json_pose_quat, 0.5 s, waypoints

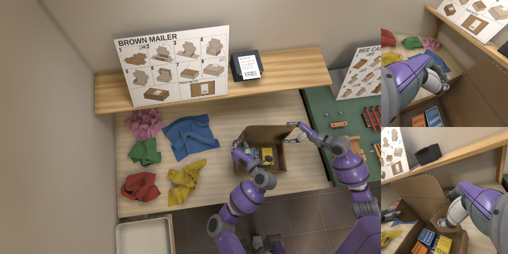R 625 -106 190, 0 81 -59, 100 0 0, 33, tips 13 18 124, 21 66 125, 4 66 125, -13 65 122. L 610 94 189, 71 -36 -60, -36 -93 13, 0, tips 15 -40 123, 21 -54 124, 4 -53 125, -12 -52 121. Base. Camera 375 358 1216, 32 -3 -95, -13 -99 -1
{"right": {"position": [0.625, -0.106, 0.190], "rotation": [0.322, -0.631, -0.628, -0.321], "gripper": 0.033, "thumb": [0.013, 0.018, 0.124], "index": [0.021, 0.066, 0.125], "middle": [0.004, 0.066, 0.125], "ring": [-0.013, 0.065, 0.122]}, "left": {"position": [0.610, 0.094, 0.189], "rotation": [0.136, 0.885, -0.135, 0.425], "gripper": 0.000, "thumb": [0.015, -0.040, 0.123], "index": [0.021, -0.054, 0.124], "middle": [0.004, -0.053, 0.125], "ring": [-0.012, -0.052, 0.121]}, "base": [0.000, 0.000, 0.000]}

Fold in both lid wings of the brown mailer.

{"right": {"position": [0.631, -0.100, 0.190], "rotation": [0.310, -0.653, -0.607, -0.332], "gripper": 0.026, "thumb": [0.015, 0.019, 0.125], "index": [0.021, 0.059, 0.125], "middle": [0.003, 0.060, 0.125], "ring": [-0.013, 0.058, 0.122]}, "left": {"position": [0.610, 0.093, 0.188], "rotation": [0.139, 0.885, -0.137, 0.423], "thumb": [0.016, -0.058, 0.116], "index": [0.020, -0.048, 0.122], "middle": [0.005, -0.045, 0.121]}}
